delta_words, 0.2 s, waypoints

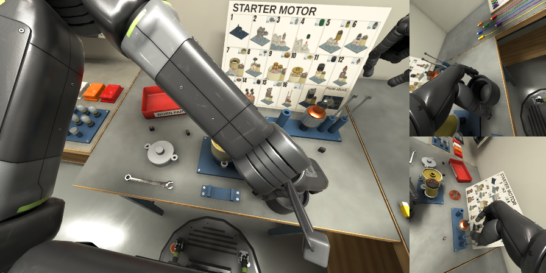R 337 205 268, 0 100 0, -72 0 70, 14, tips 15 27 124, 15 68 125, 7 44 74, -10 40 66, -21 39 60. L 182 385 95, 0 100 0, -98 0 -20, 96, tips 15 9 124, 24 -103 125, 7 -103 125, -10 -40 66, -22 -39 59. Base. Camera 1267, -2 84 54, 100 3 0

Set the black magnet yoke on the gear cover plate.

R right 0 tipaway 0 open 1t500500500i499499500m500500500r500500500l500500500 L right 0 close 9t500493501i500504500m500505500r500500499l500500500 B500500500
